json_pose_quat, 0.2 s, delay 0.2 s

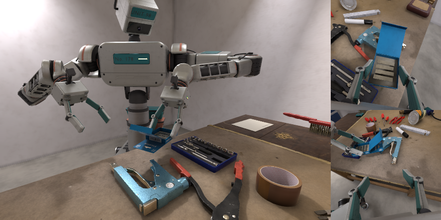R 573 -5 122, 27 70 -66, 93 -36 0, 100. L 545 232 93, 63 -27 -73, -39 -92 0, 77. Camera 1098 307 306, -96 -11 -24, -12 99 0
{"right": {"position": [0.573, -0.005, 0.122], "rotation": [0.233, -0.753, -0.515, -0.339], "gripper": 0.100}, "left": {"position": [0.545, 0.232, 0.093], "rotation": [0.073, 0.912, -0.183, 0.361], "gripper": 0.077}}

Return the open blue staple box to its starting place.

{"right": {"position": [0.573, -0.004, 0.123], "rotation": [0.232, -0.753, -0.514, -0.339]}, "left": {"position": [0.540, 0.329, 0.093], "rotation": [-0.012, 0.930, 0.027, 0.366], "gripper": 0.075}}
